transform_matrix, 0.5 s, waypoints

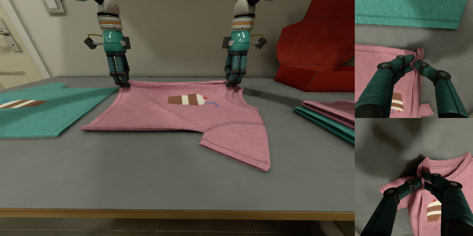R 630 -188 52, 4 0 -100, -100 -3 -4, 0, tips 0 7 141, 12 24 145, -12 24 145. L 610 185 51, 3 0 -100, 100 3 3, 0, tips 0 7 145, 12 -7 146, -12 -8 146. Base. Head 0 31. Camera 189 0 161, 85 0 -52, 0 -100 0
right matrix: 0.031 -0.999 0.036 0.630 -1.000 -0.031 0.005 -0.188 -0.004 -0.036 -0.999 0.052; gripper: 0.000; thumb: 0.000 0.007 0.141; index: 0.012 0.024 0.145; middle: -0.012 0.024 0.145
left matrix: -0.033 0.999 0.029 0.610 0.999 0.033 -0.004 0.185 -0.005 0.029 -1.000 0.051; gripper: 0.000; thumb: 0.000 0.007 0.145; index: 0.012 -0.007 0.146; middle: -0.012 -0.008 0.146
base: 0.000 0.000 0.000
head: 0.000 0.549

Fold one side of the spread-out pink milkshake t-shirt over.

right matrix: 0.011 -0.988 0.156 0.634 -1.000 -0.011 0.000 -0.189 0.001 -0.156 -0.988 0.116; thumb: 0.000 0.022 0.130; index: 0.012 0.008 0.140; middle: -0.012 0.007 0.140
left matrix: -0.012 0.989 0.148 0.618 1.000 0.013 -0.006 0.186 -0.008 0.148 -0.989 0.113; thumb: 0.000 -0.018 0.129; index: 0.012 0.013 0.136; middle: -0.012 0.012 0.136
head: -0.002 0.548
